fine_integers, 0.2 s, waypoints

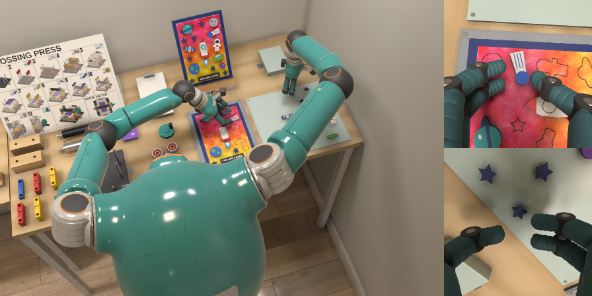R 514 -498 35, 1 0 -100, -82 57 -1, 25, tips 0 -22 129, 12 20 131, -12 20 131. L 456 -238 39, 1 -58 -81, -100 -1 -1, 26, tips 0 22 145, 12 -21 146, -12 -22 147. Base. Camera -483 -23 1381, 52 -10 -85, -26 -96 -4
51361,-49828,3469,-14519,27831,-104,2510,0,-2189,12948,1152,2045,13094,-1151,2017,13051,45550,-23813,3900,18751,-18616,6077,2611,0,2208,14525,1152,-2073,14637,-1151,-2152,14681,0,0,0

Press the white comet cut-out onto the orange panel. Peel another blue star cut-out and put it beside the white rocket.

51294,-50028,2821,-14460,27860,-110,2519,0,-2181,12950,1152,2057,13086,-1151,2028,13043,45508,-23832,3901,18753,-18615,6088,2645,0,2226,14512,1151,-2135,14629,-1151,-2220,14676,16,-19,0
